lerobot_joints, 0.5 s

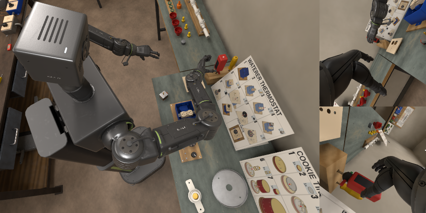R joints 72 16 -105 77 -22 -43 31, 680 9 170, 93 -27 -25, 28 96 1, 69, tips 13 -2 105, 18 80 105, 3 80 105, -11 81 102, -23 80 90. L joints 16 88 -49 138 -1 -30 55, 422 258 180, 46 6 -89, -71 63 -33, 81, tips 13 10 103, 20 -86 105, 5 -90 105, -8 -34 55, -18 -33 50. Torso joints 841. Base. Camera 134 -340 953, 18 36 -92, 83 -56 -6
{"right_j1.pos": 71.5, "right_j2.pos": 16.3, "right_j3.pos": -104.7, "right_j4.pos": 76.6, "right_j5.pos": -21.8, "right_j6.pos": -42.9, "right_j7.pos": 30.8, "right_grip.pos": 86, "right_thumb_x.pos": 12.8, "right_thumb_y.pos": -1.7, "right_thumb_z.pos": 104.9, "right_index_x.pos": 17.6, "right_index_y.pos": 79.8, "right_index_z.pos": 105.4, "right_middle_x.pos": 3.5, "right_middle_y.pos": 79.8, "right_middle_z.pos": 105.2, "right_ring_x.pos": -10.5, "right_ring_y.pos": 80.9, "right_ring_z.pos": 102.2, "right_little_x.pos": -23.1, "right_little_y.pos": 80.3, "right_little_z.pos": 89.6, "left_j1.pos": 15.7, "left_j2.pos": 88.3, "left_j3.pos": -49.3, "left_j4.pos": 137.6, "left_j5.pos": -0.9, "left_j6.pos": -29.8, "left_j7.pos": 54.8, "left_grip.pos": 100, "left_thumb_x.pos": 13.0, "left_thumb_y.pos": 10.1, "left_thumb_z.pos": 103.4, "left_index_x.pos": 19.6, "left_index_y.pos": -85.7, "left_index_z.pos": 105.4, "left_middle_x.pos": 5.4, "left_middle_y.pos": -89.6, "left_middle_z.pos": 104.9, "left_ring_x.pos": -7.8, "left_ring_y.pos": -33.5, "left_ring_z.pos": 55.3, "left_little_x.pos": -17.6, "left_little_y.pos": -32.8, "left_little_z.pos": 49.9, "t1.pos": 840.6, "forward.pos": 0.0, "left.pos": 0.0, "turn_left.pos": 0.0}

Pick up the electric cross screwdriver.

{"right_j1.pos": 68.8, "right_j2.pos": 15.7, "right_j3.pos": -101.2, "right_j4.pos": 61.8, "right_j5.pos": -40.4, "right_j6.pos": -23.6, "right_j7.pos": 44.9, "right_grip.pos": 86, "right_thumb_x.pos": 12.9, "right_thumb_y.pos": -1.7, "right_thumb_z.pos": 105.0, "right_index_x.pos": 17.6, "right_index_y.pos": 79.9, "right_index_z.pos": 105.4, "right_middle_x.pos": 3.5, "right_middle_y.pos": 79.7, "right_middle_z.pos": 105.2, "right_ring_x.pos": -10.6, "right_ring_y.pos": 80.8, "right_ring_z.pos": 102.3, "right_little_x.pos": -23.2, "right_little_y.pos": 81.2, "right_little_z.pos": 89.3, "left_j1.pos": 15.7, "left_j2.pos": 88.3, "left_j3.pos": -49.3, "left_j4.pos": 137.6, "left_j5.pos": -1.0, "left_j6.pos": -29.7, "left_j7.pos": 54.8, "left_grip.pos": 100, "left_thumb_x.pos": 12.8, "left_thumb_y.pos": 10.1, "left_thumb_z.pos": 103.6, "left_index_x.pos": 19.3, "left_index_y.pos": -89.0, "left_index_z.pos": 104.3, "left_middle_x.pos": 5.5, "left_middle_y.pos": -89.5, "left_middle_z.pos": 104.8, "left_ring_x.pos": -7.9, "left_ring_y.pos": -33.4, "left_ring_z.pos": 54.9, "left_little_x.pos": -17.2, "left_little_y.pos": -32.9, "left_little_z.pos": 49.3, "t1.pos": 840.4, "forward.pos": 0.0, "left.pos": 0.2, "turn_left.pos": 0.0}
